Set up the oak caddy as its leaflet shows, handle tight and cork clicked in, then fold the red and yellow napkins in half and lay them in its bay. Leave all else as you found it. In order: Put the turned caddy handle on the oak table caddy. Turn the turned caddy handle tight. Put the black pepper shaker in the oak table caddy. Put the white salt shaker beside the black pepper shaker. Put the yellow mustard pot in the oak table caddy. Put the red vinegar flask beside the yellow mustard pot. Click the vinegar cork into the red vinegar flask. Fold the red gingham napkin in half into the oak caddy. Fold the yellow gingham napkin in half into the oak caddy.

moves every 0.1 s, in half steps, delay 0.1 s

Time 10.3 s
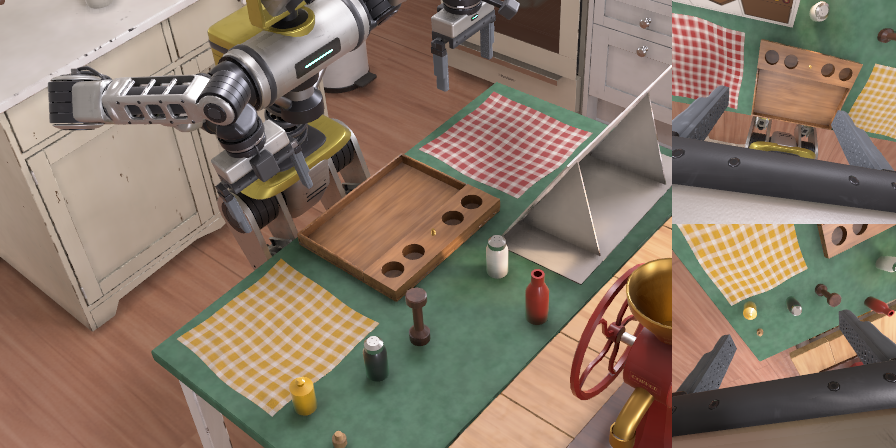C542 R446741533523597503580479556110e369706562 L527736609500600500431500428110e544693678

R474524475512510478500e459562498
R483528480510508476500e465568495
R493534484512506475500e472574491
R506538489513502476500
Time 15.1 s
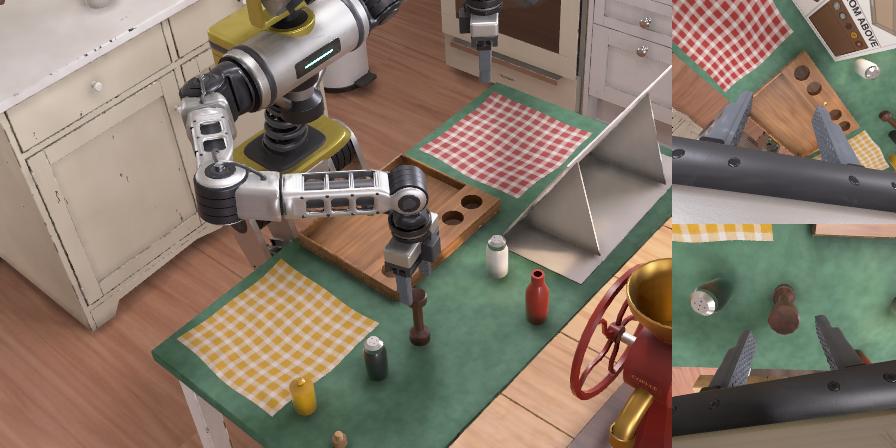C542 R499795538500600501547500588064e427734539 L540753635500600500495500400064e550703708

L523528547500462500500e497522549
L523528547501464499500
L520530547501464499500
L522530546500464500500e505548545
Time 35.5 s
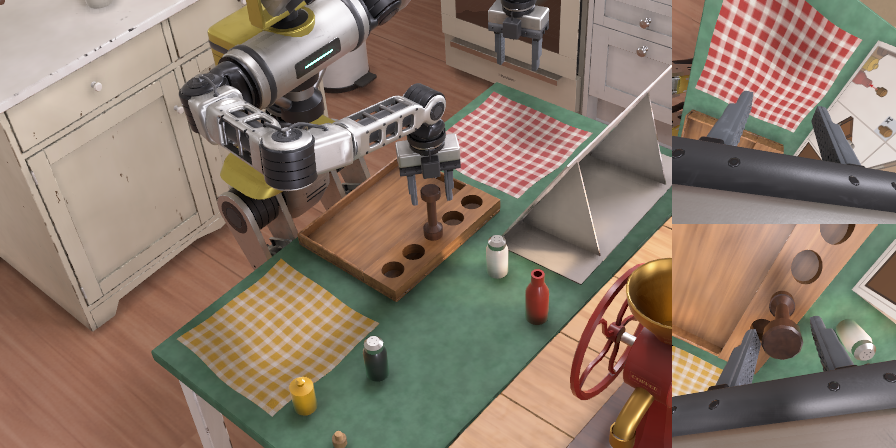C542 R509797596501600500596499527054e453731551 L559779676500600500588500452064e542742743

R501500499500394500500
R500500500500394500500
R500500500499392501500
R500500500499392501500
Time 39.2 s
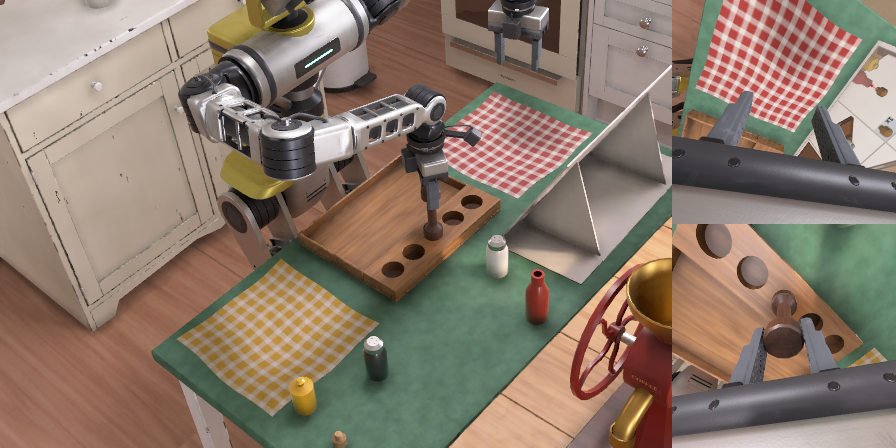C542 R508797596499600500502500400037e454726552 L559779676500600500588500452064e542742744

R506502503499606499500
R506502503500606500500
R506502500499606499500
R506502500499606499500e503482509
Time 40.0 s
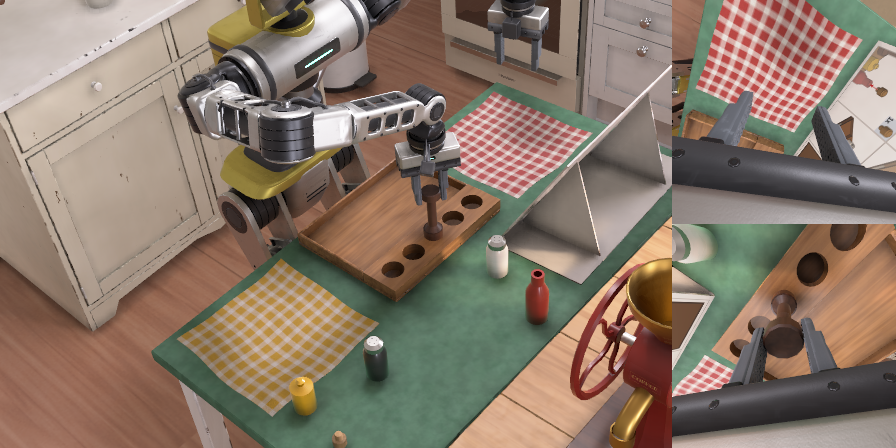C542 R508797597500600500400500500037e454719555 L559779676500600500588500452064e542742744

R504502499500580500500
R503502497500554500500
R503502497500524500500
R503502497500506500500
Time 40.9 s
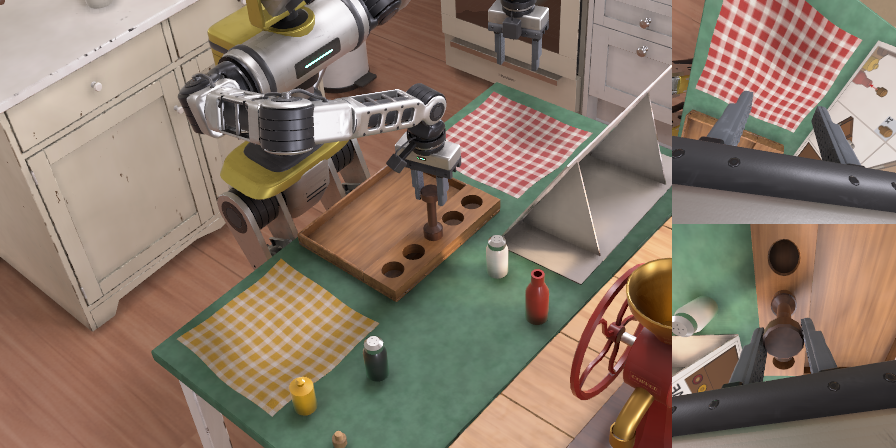C542 R509797597500600500413500550037e454717556 L559779676500600500588500452064e542742743

hold
R501500499500500500518
hold
hold
hold
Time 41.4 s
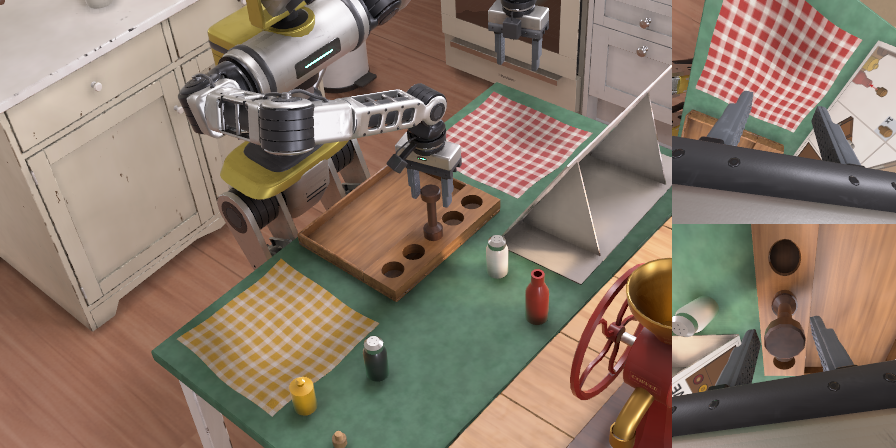C542 R509797596500600500413500550055e454717556 L559779676500600500588500452064e542742743

R500500500500490500500
R501500499500464500500
R501502499500438500500
R500502500500414500500
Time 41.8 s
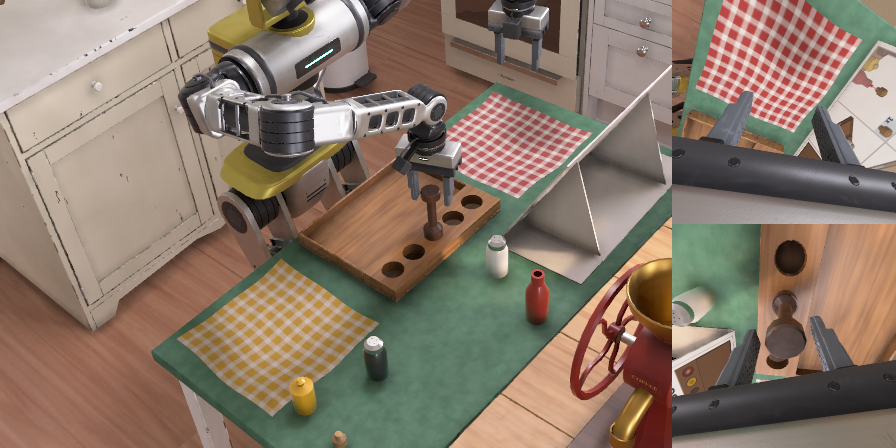C542 R509797596500600500404500527055e454719555 L559779676500600500588500452064e542742743

R500500500500400500500
R500500500500394500500
R501500499499392499500
R501500499499392499500
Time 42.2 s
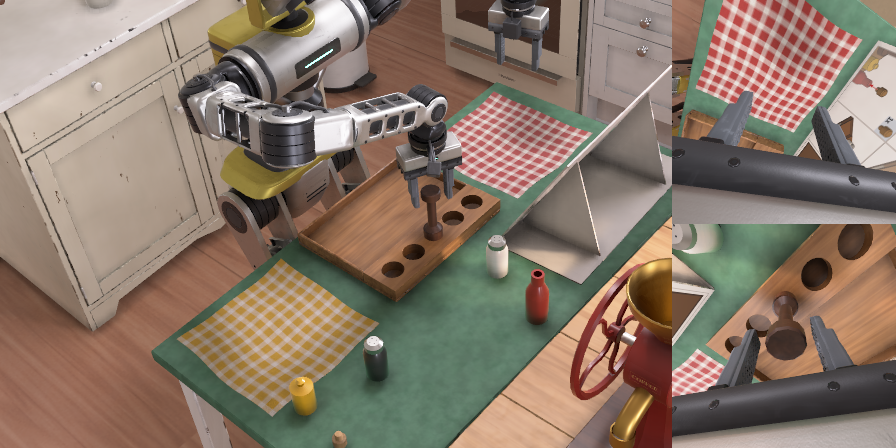C542 R509797596500600500412500452055e454723553 L559779676500600500588500452064e542742744

R500500500499392501500
R500500500499394501500e500508497
R500502500500394500500
R500500500500392500500
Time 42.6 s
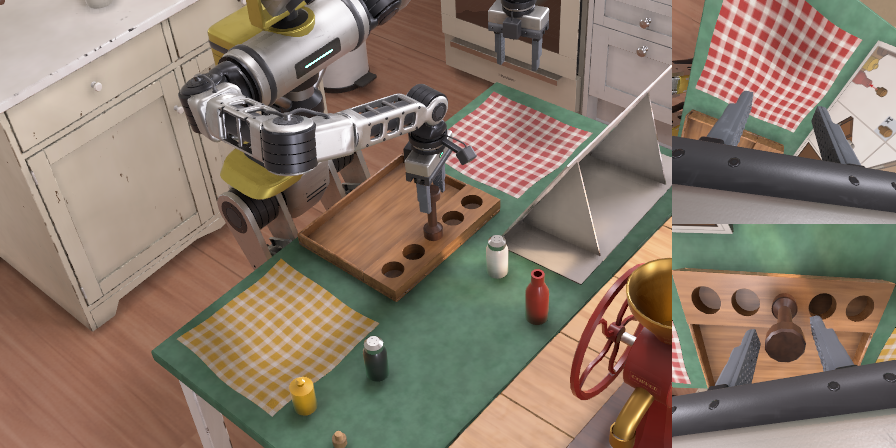C542 R509797596500600500473500404055e454725553 L559779676500600500588500452064e542742744

R499500499500392500500
R500500500500394500500
R500500500500400500500
R500500500500416500500e500502500
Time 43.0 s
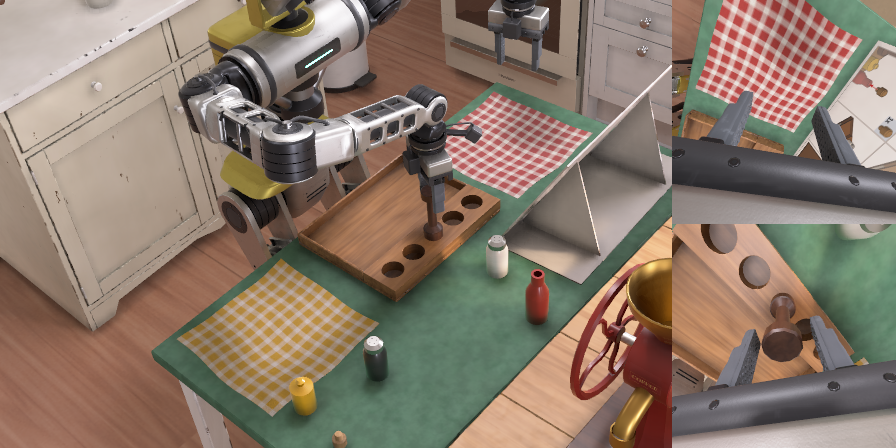C542 R509797596500600500549500413055e454728552 L559779676500600500588500452064e542742744

R500500500500440500500
R500500500500470500500
R500500500500490500500
hold
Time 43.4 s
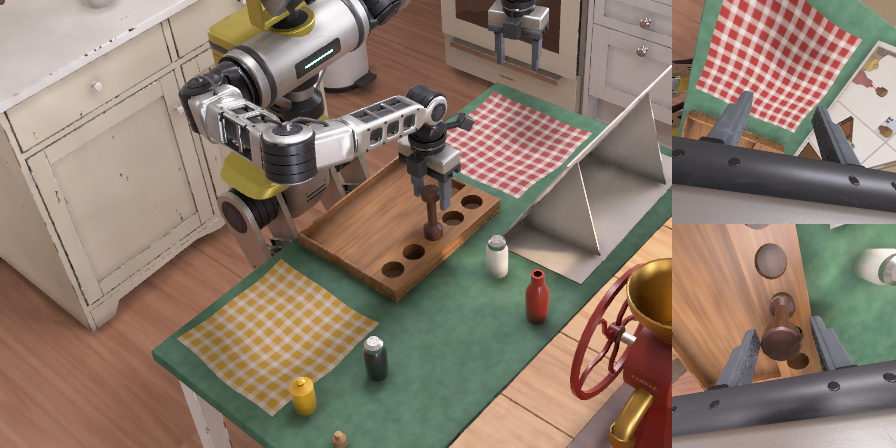C542 R509797596500600500572500430055e454728552 L559779676500600500588500452064e542742743

hold
R500500500500502500478
hold
hold
hold
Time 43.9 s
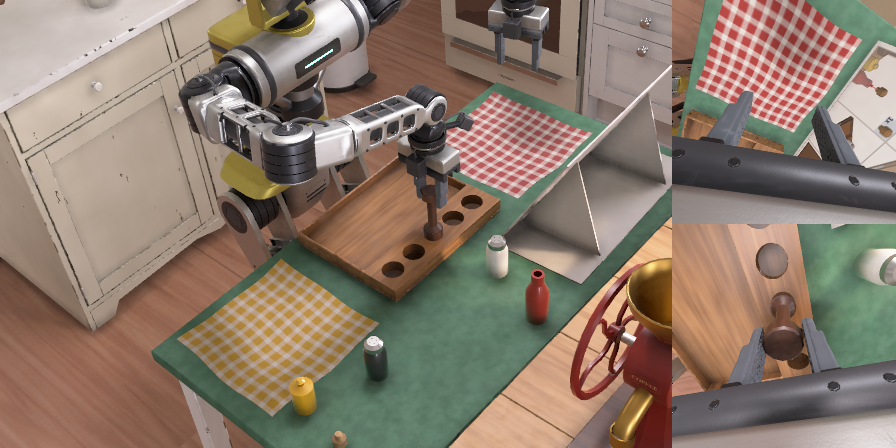C542 R508797596500600500571500430036e454728552 L559779676500600500588500452064e542742744

R503500497500508500500
R503500497500530500496
R503500497500552500500
R502500496500574500500
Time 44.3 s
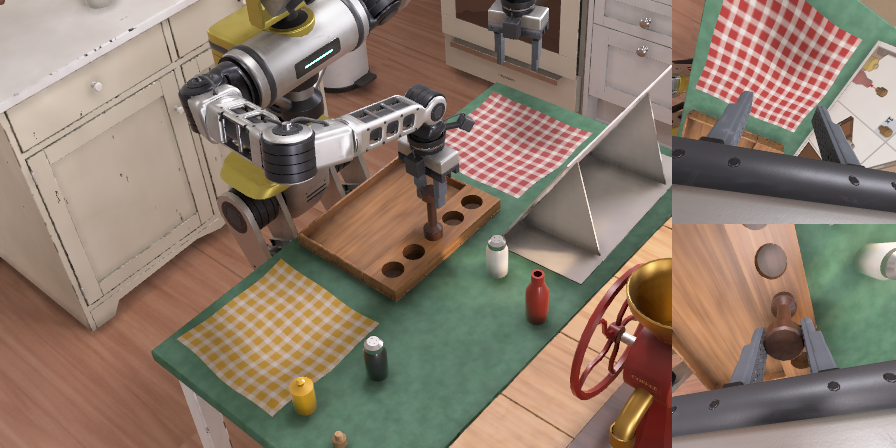C542 R508797596500600500561500420036e454728552 L559779676500600500588500452064e542742743

R502500496500586500500
R502500496500592500500
R500500497500592500500
R500500497500592500500e501486504
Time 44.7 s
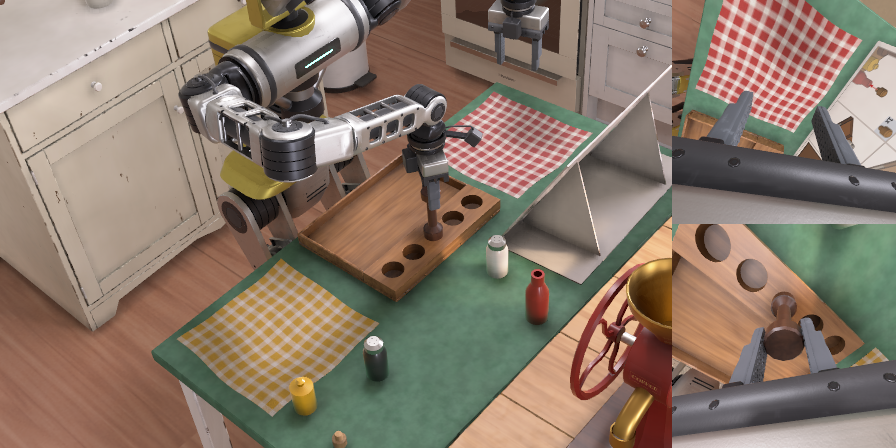C542 R508797596500600500503500400036e454726552 L559779676500600500588500452064e542742743

R500500497500592500500
R499500499500592500500
R499500499500586500500
R499500499500572500500
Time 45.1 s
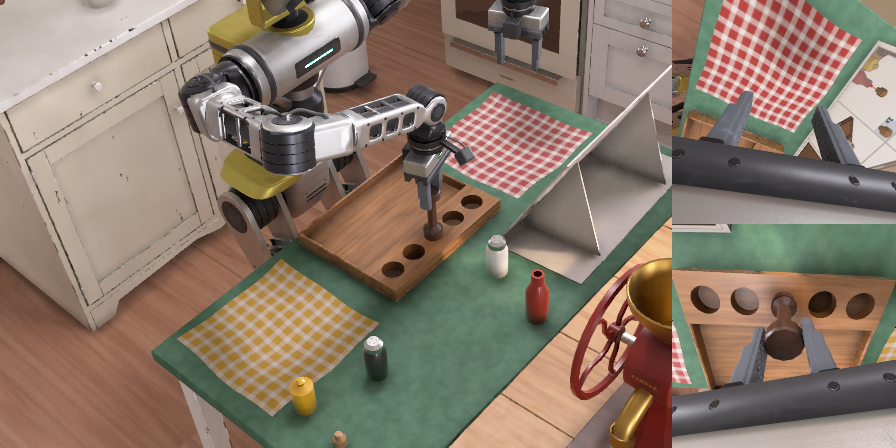C542 R508797596500600500440500420036e454724553 L559779676500600500588500452064e542742744

R497500500500558500500
R497500500500550500500
R497500500500548500500
R497500500500546500500e500486506
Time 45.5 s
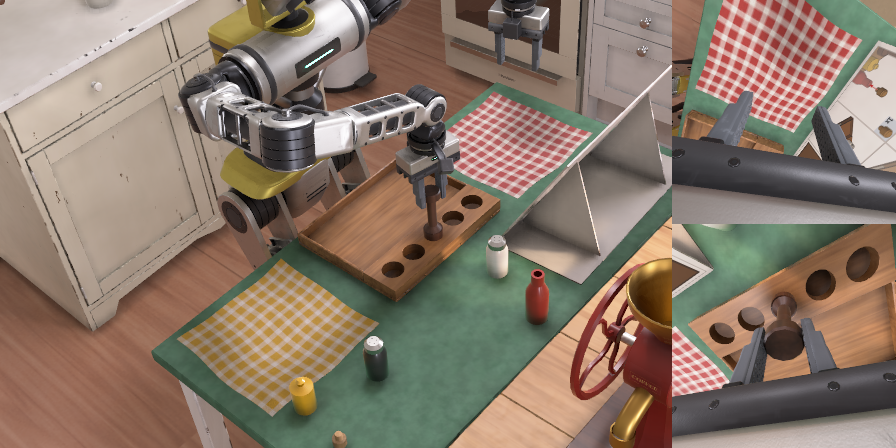C542 R508797596500600500412500453036e454723553 L559779676500600500588500452064e542742744

R497500500500542500500
R497500500500530500500
R497500500500520500500
R497500500499516501500
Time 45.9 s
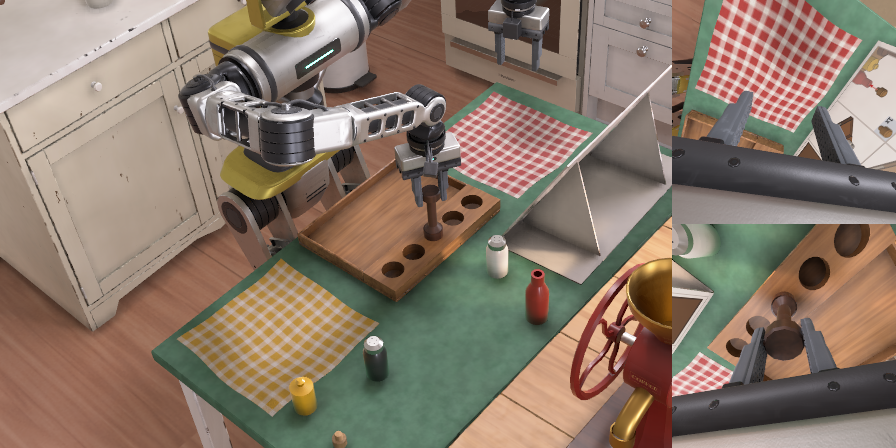C542 R508798596500600500403500478036e454721554 L559779676500600500588500452064e542742743

R497500500499516501500
R497500500501516501500
R497500500501516501500
R497500500500518500500
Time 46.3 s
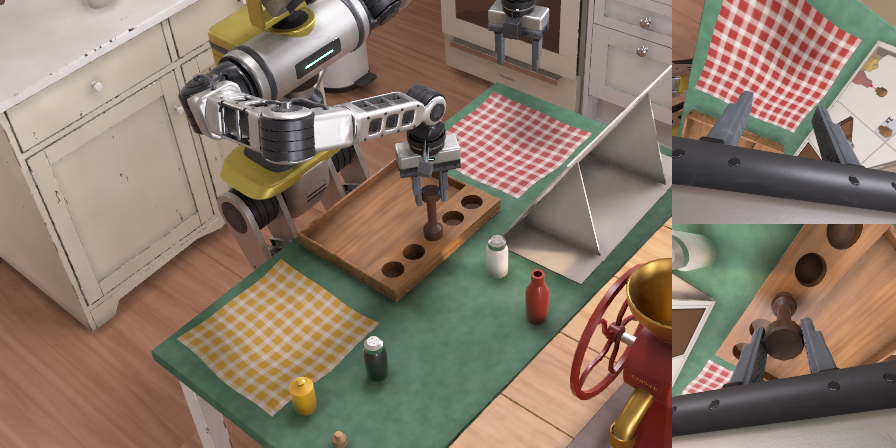C542 R508797596500600500401500489036e454720554 L559779676500600500588500452064e542742743

R497500500500518500500
R497500500500516500500
R500500500500498500500
R499500499500494500505
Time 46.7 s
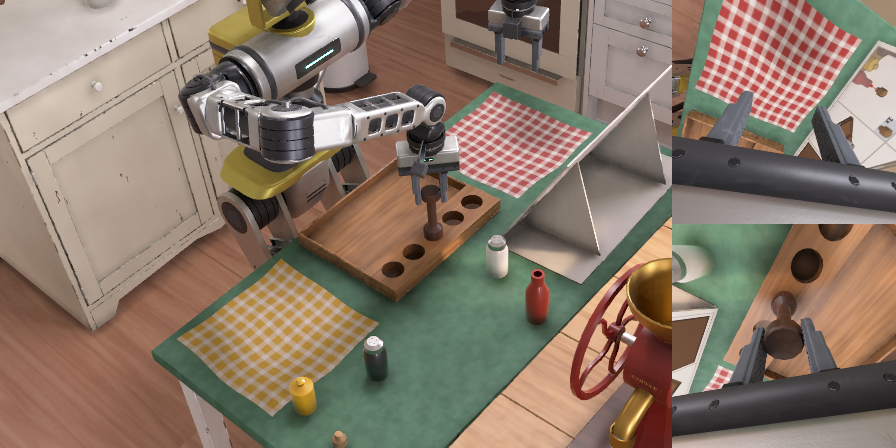C542 R508798596500600500400500499036e454720554 L559779676500600500588500452064e542742743

hold
hold
hold
R500500500500516500500
R500500500500534500500
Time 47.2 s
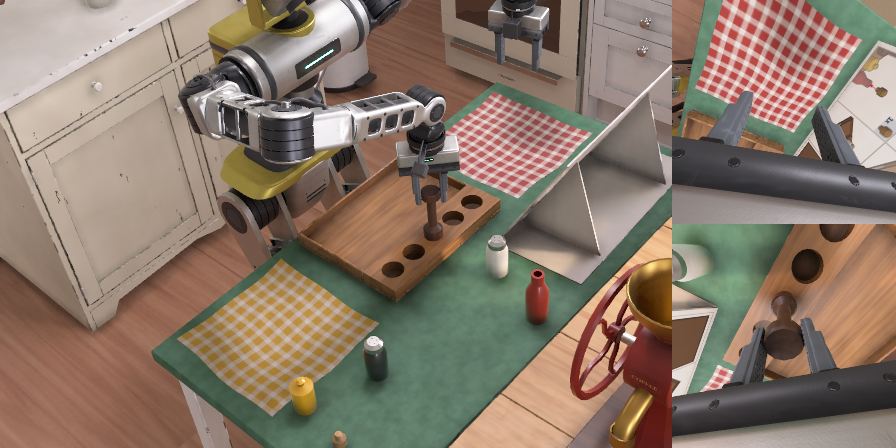C542 R508798596500600500400500497036e454720554 L559779676500600500588500452064e542742743

R500500500500544500500
R499500501500542500500
R499498501500526500500
R499498499500510500500
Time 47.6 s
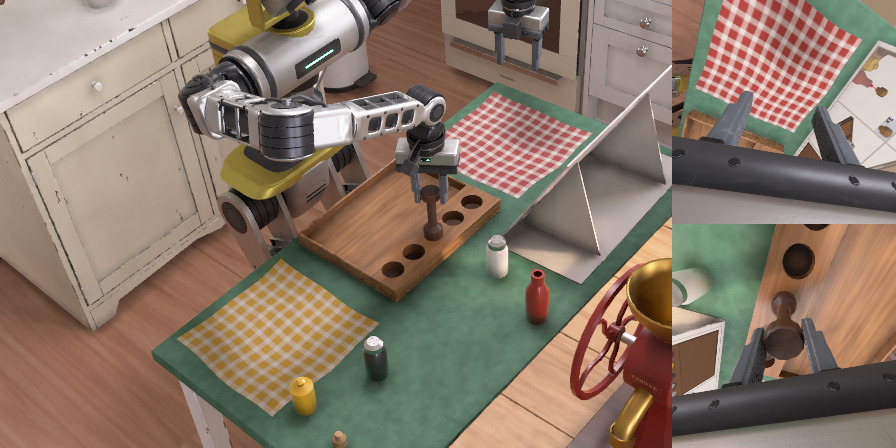C542 R508798596500600500403500525037e454719555 L559779676500600500588500452064e542742743

hold
hold
R499498499500502500527
hold
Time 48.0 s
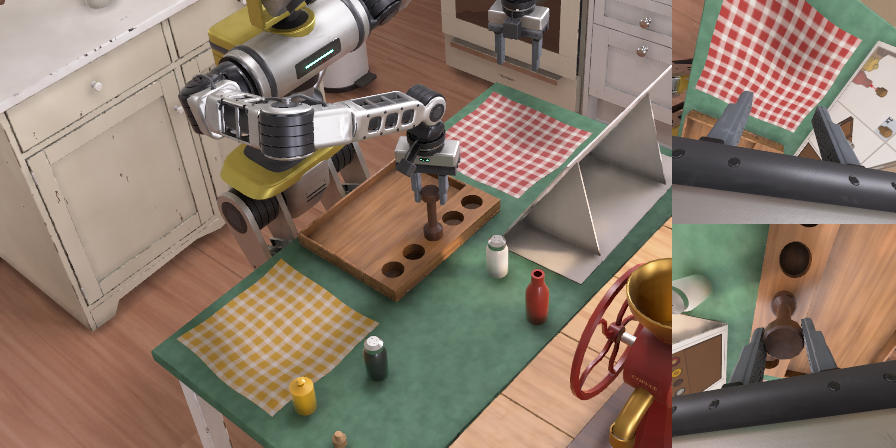C542 R508798596500600500404500527038e454719555 L559779676500600500588500452064e542742743

R500500500500500500500
hold
R499486499
R497460494
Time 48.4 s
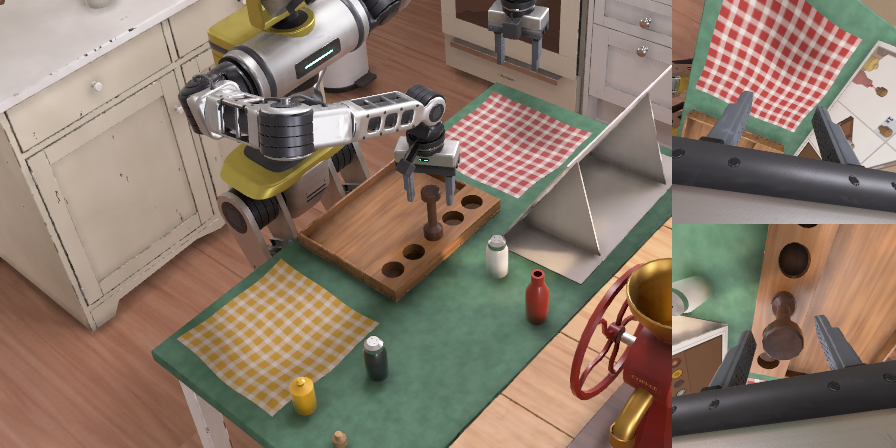C542 R508797596500600500404500527064e454718555 L559779676500600500588500452064e542742743

R492442477497500500500
R480438450496498501500
R471452426496498501500
R465480409494500503500
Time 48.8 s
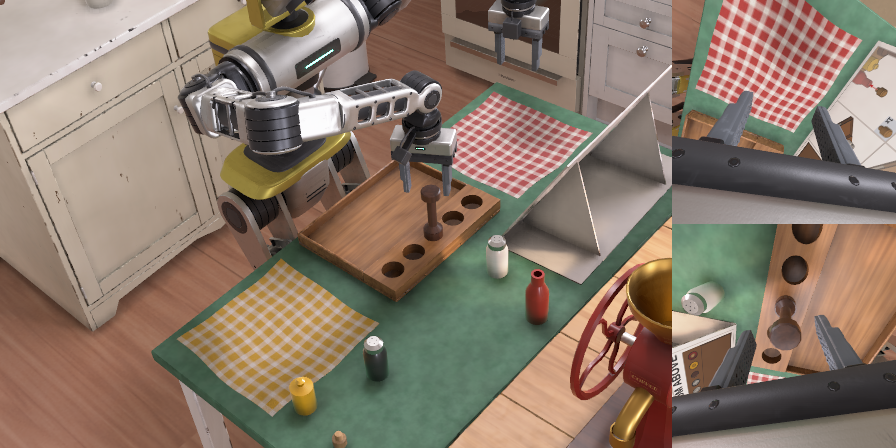C542 R505785589500600498404501526064e444713551 L559779676500600500588500452064e542742743

R463502403494500503500
R463510400494498503500
R461510402493498501500
R461510402491498503500e444506482
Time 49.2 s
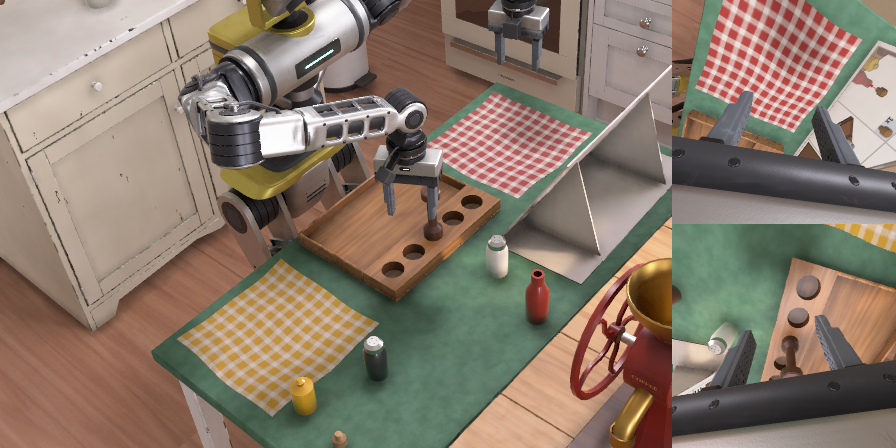C542 R497785568499600494403500526064e431716544 L559779676500600500588500452064e542742743

R461510402491500503500
R463508400493500501500
R463510400493498501500
R461510402491498503500
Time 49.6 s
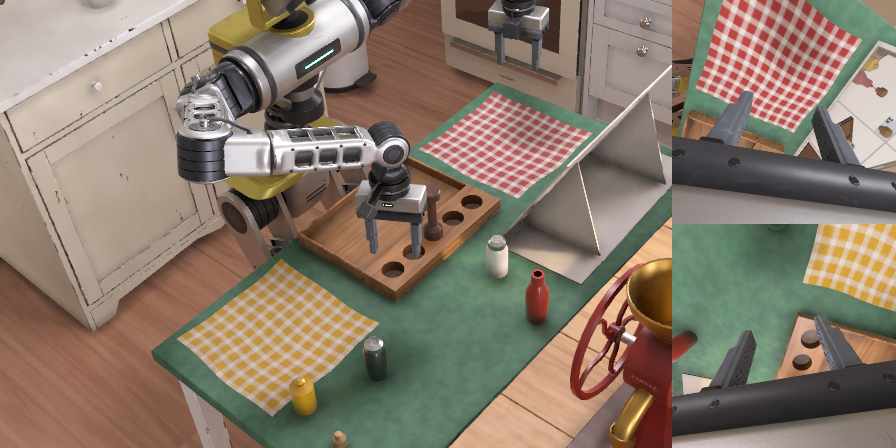C542 R489787546498599489403500525064e419718541 L559779676500600500588500452064e542742743

R463514403491500503500
R463522406494500503500
R471532426496500501500
R484542457e496514496
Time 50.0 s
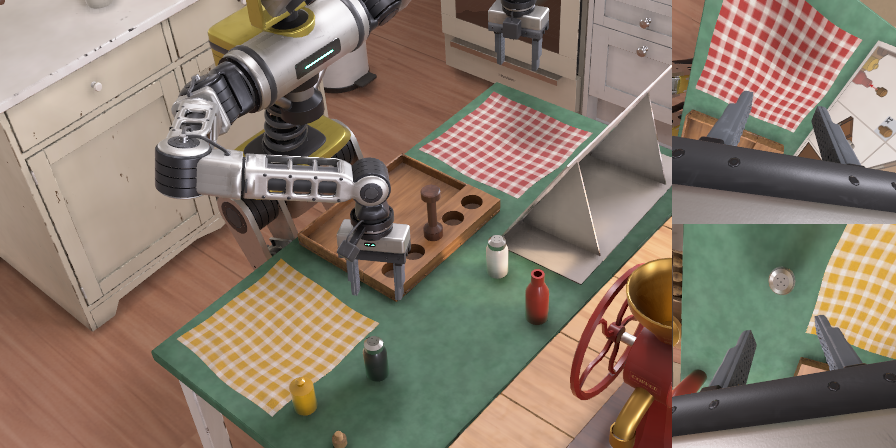C542 R480791526496599485403500524064e412723539 L559779676500600500588500452064e542742743

R495538483497500500500
hold
R500504500
hold
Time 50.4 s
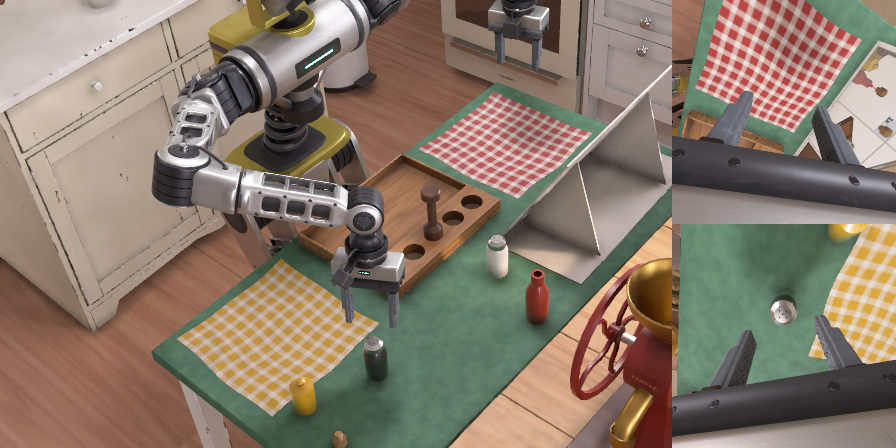C542 R479797522496598483403500524064e412724539 L559779676500600500588500452064e542742743

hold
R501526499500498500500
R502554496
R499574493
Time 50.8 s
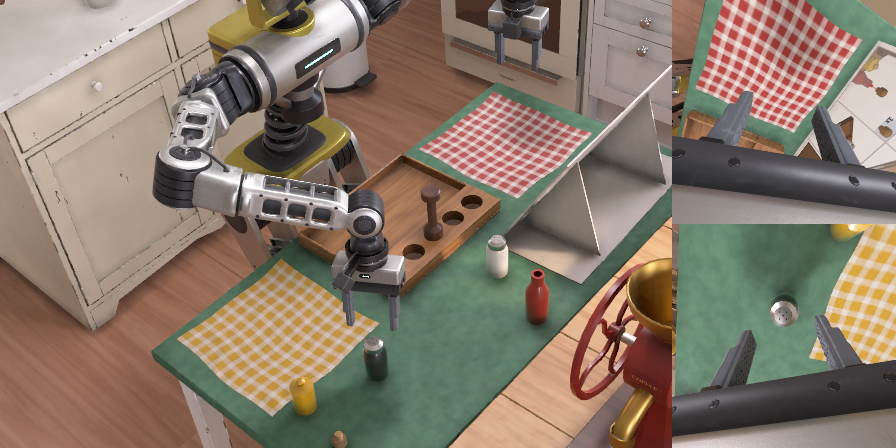C542 R479803522496598483403500523064e413727539 L559779676500600500588500452064e542742743

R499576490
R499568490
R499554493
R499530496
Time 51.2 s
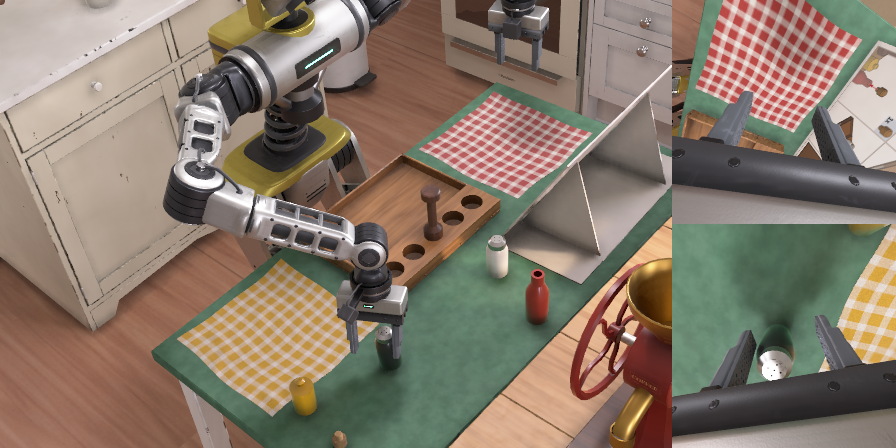C542 R479818520496598483403500523064e416733538 L559779676500600500588500452064e542742743

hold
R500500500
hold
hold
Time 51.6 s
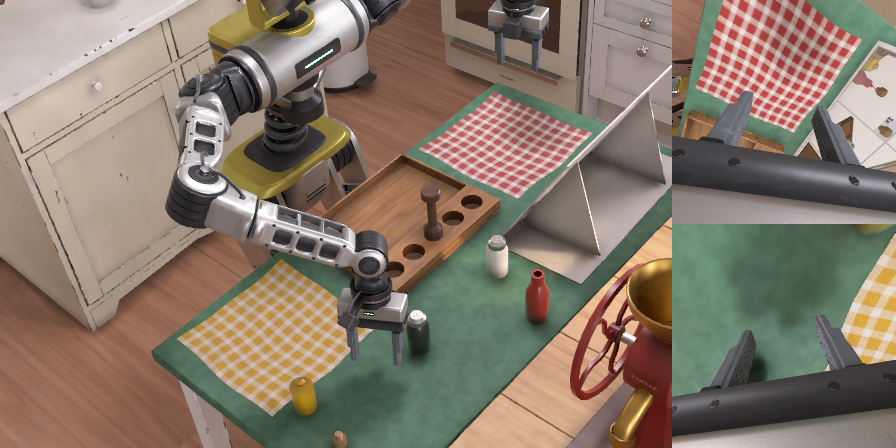C542 R479819520496598483403500523064e416734538 L559779676500600500588500452064e542742743

R504472504
R513446510
R532432528e518462507
R551436545
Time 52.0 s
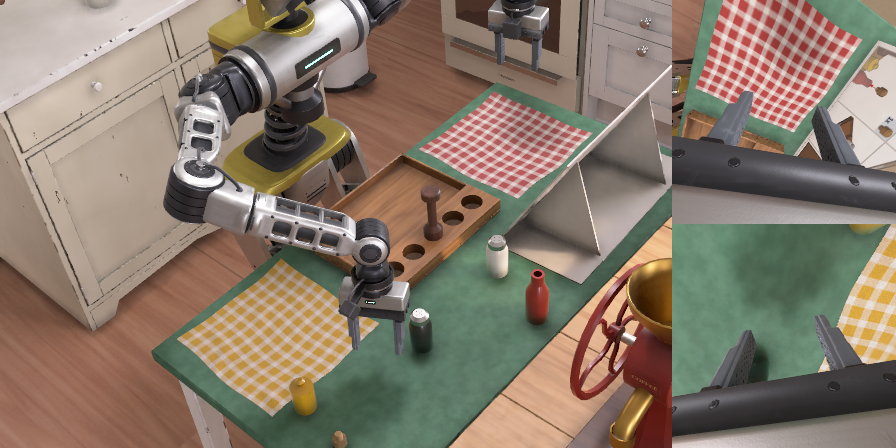C542 R482809522496598483403500523064e417729538 L559779676500600500588500452064e542742743

R565444557
R569454561
R560466551
R544476538
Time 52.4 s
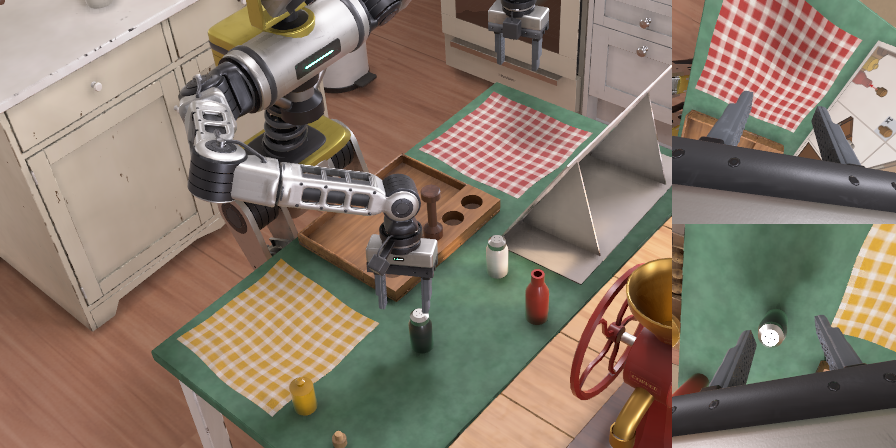C542 R496799534496598483403500523064e429724541 L559779676500600500588500452064e542742743

R522488520
R508496506
hold
hold
R502528496500498500500
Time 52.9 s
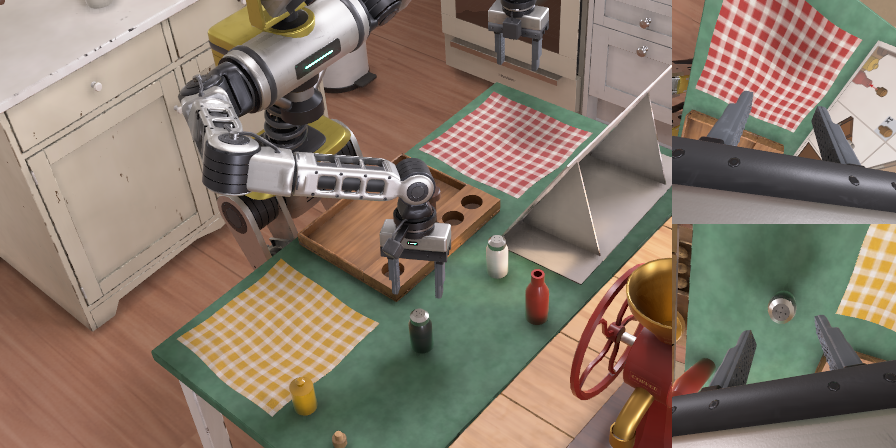C542 R499797537496598483403500523064e432723542 L559779676500600500588500452064e542742743

R502556493
R500572489
R499574487
R499568487
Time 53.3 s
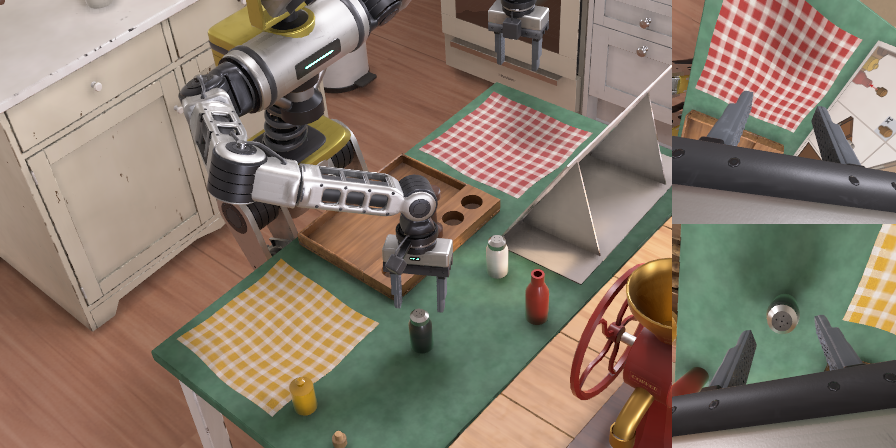C542 R499809535496598483403500523064e434731542 L559779676500600500588500452064e542742743

R499554490
R499530496
hold
R500500500
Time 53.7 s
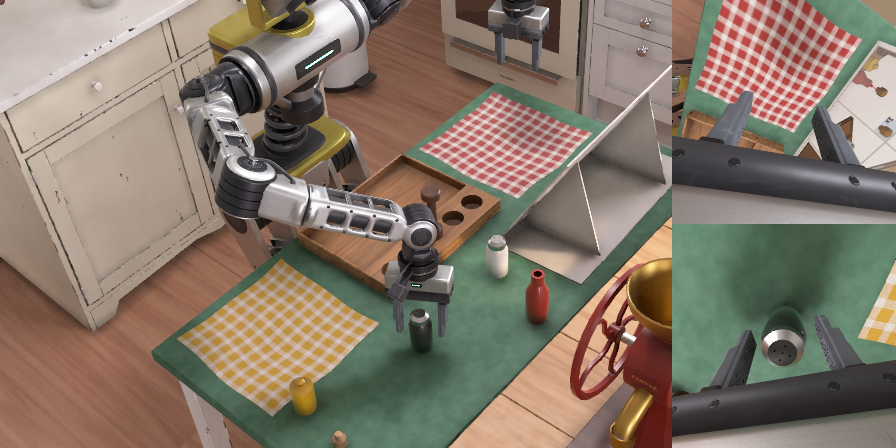C542 R499819533496598483403500523064e436735541 L559779676500600500588500452064e542742743

hold
R500500500500500500468
hold
hold
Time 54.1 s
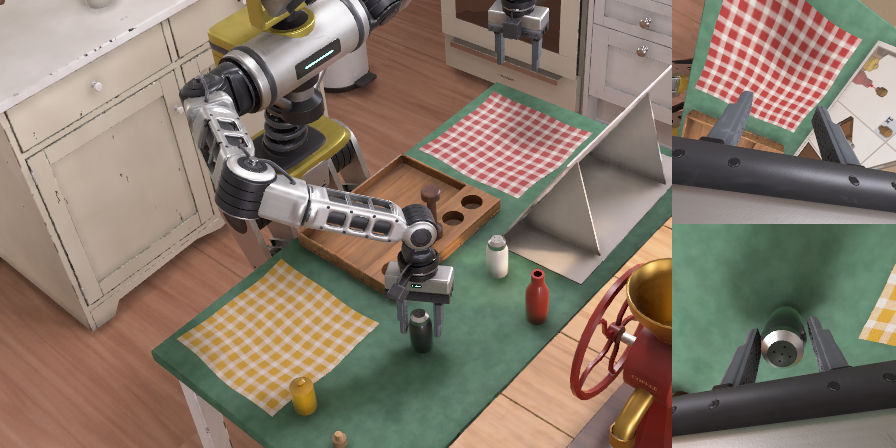C542 R499819533496598483403500522040e436735541 L559779676500600500588500452064e542742743

hold
R500494500
R500472503e496478501
R498442510500500500490
R495420530
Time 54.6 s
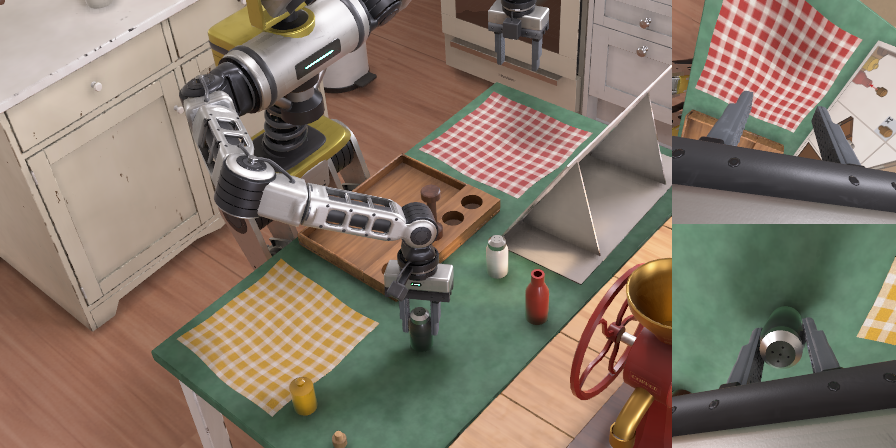C542 R499815534496598483403500522040e434731542 L559779675500600500588500452064e542742743

R492412549
R490422571
R488436586
R487444593
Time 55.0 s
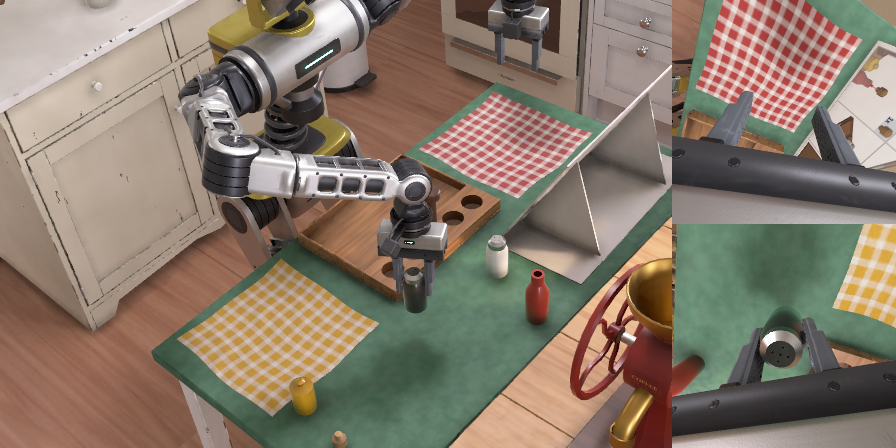C542 R497798546496598483403500523040e431721543 L559779676500600500588500452064e542742743

R485448597e508458517
R488450600e515456522
R489450599
R498452599
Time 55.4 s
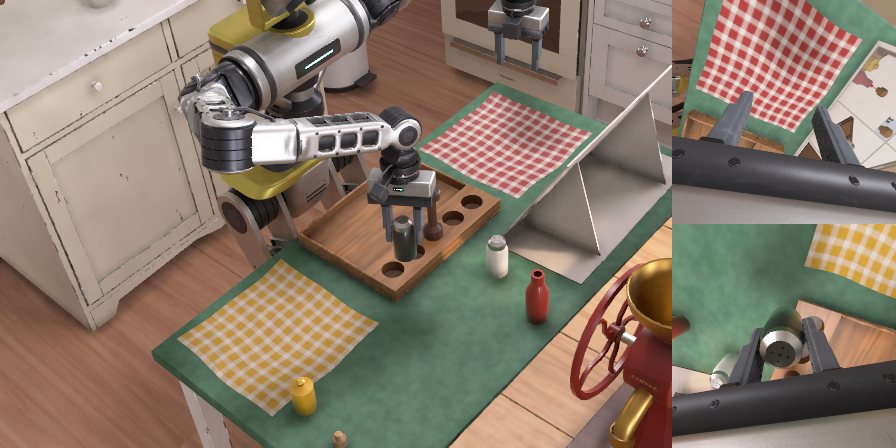C542 R494786567496598483403500523040e434712547 L559779676500600500588500452064e542742743

R508456601
R523460600
R539464596501502501500
R557474586
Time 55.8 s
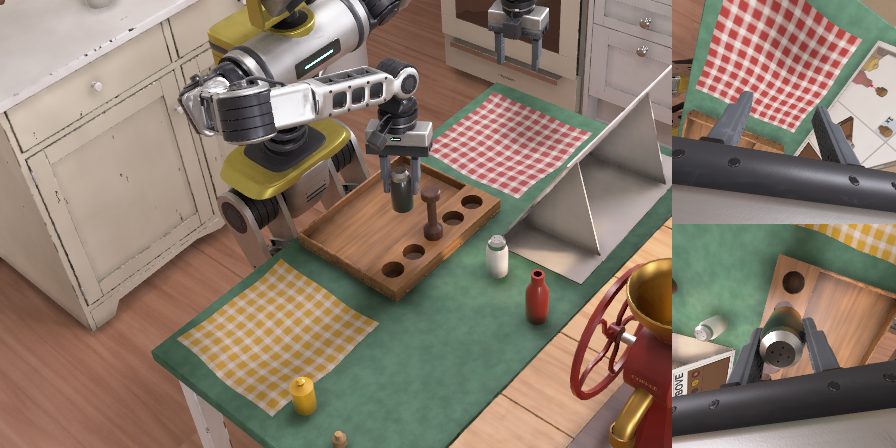C542 R497777588496598483403500523040e446706556 L559779676500600500588500452064e542742743

R573488577501500499500
R578510561
R574532546
R555556528
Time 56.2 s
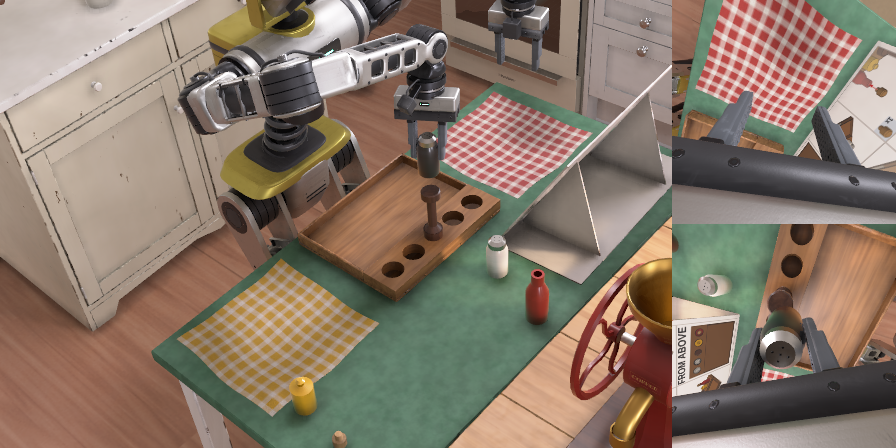C542 R513776603495598483403499523040e462708569 L559779676500600500588500452064e542742743

R532570516
R514576506
R506572500
R501570499
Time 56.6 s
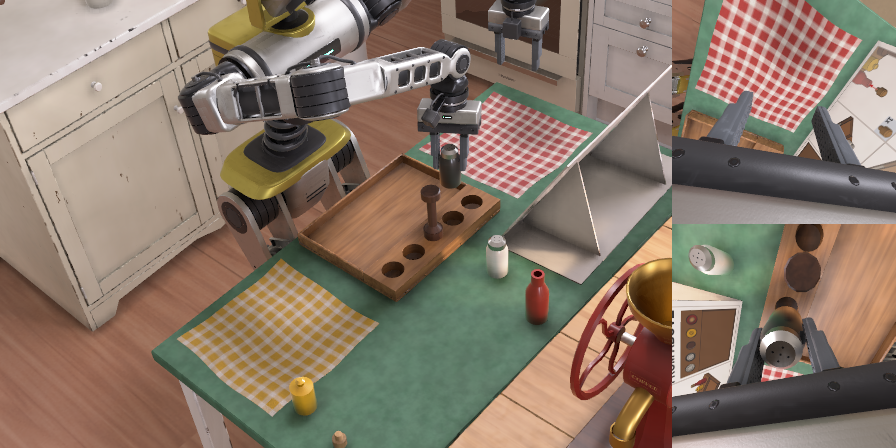C542 R519791607496598483403500523040e469716572 L559779676500600500588500452064e542742743

R500568500
R500562500
R500552500
R500534500
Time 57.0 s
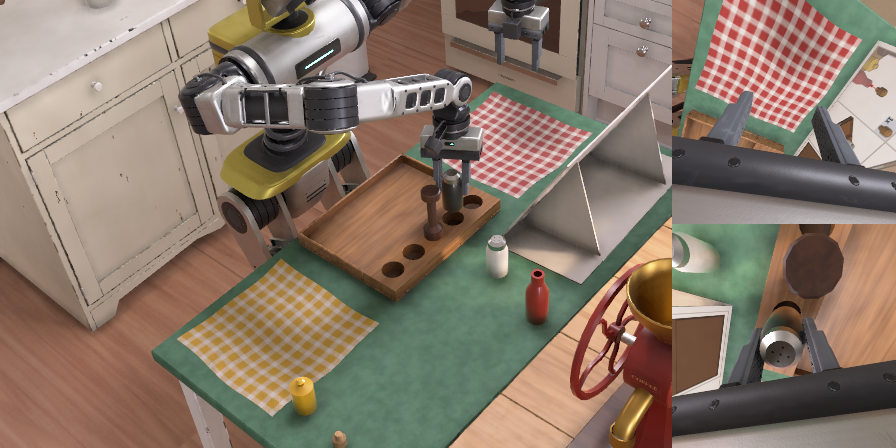C542 R519805607496598483403500523040e472723572 L559779676500600500588500452064e542742743

R500516500
R500504500
hold
hold
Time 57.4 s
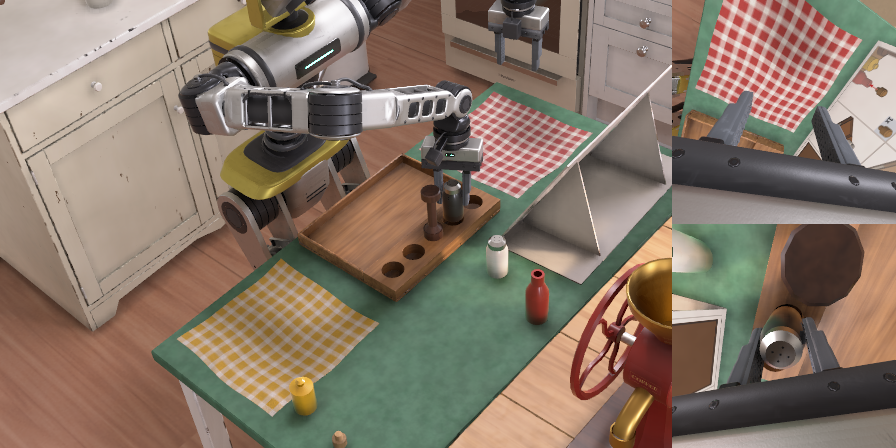C542 R519809607496599483403500523040e472725572 L559779676500600500588500452064e542742743

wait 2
R499502501
R499506501
R499508501
R499510501
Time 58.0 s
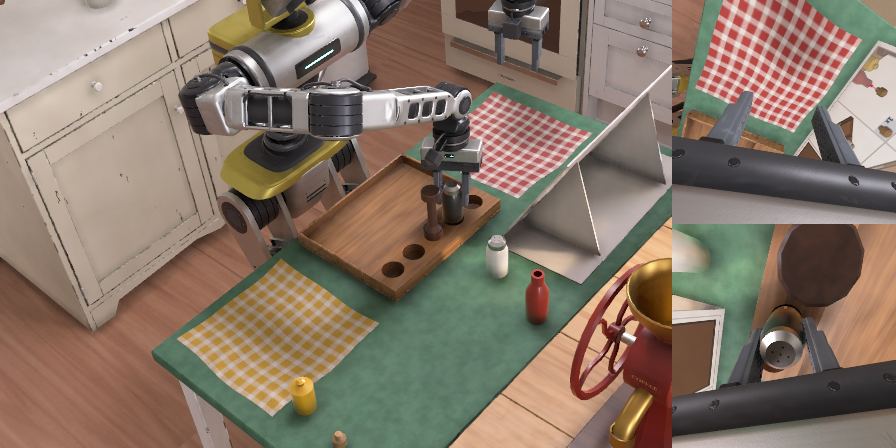C542 R519810607496599483403500523040e472725572 L559779676500600500588500452064e542742743

R500512500
R500512500
R499510499
R499510499
